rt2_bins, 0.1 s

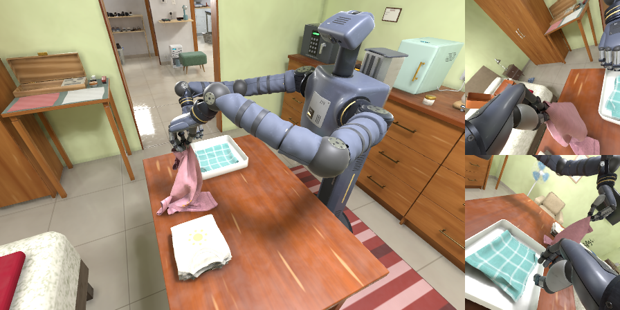R 607 -147 127, -4 19 -98, -20 96 20, 22, tips 15 28 124, 21 65 125, 4 65 125, -12 66 122, -28 68 109. L 665 128 262, 9 -5 -99, -88 47 -11, 0, tips 15 -42 124, 22 -52 126, 3 -45 125, -13 -47 122, -27 -49 109. Base. Camera 645 762 679, -17 -78 -60, -98 22 0

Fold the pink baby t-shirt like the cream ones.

0 128 128 128 128 128 128 196 128 128 128 128 128 128 128 128 128 128 128 128 128 128 128 126 128 139 126 124 131 255 128 128 128 128 128 128 128 128 128 128 128 128 128 128 128 128 128 128
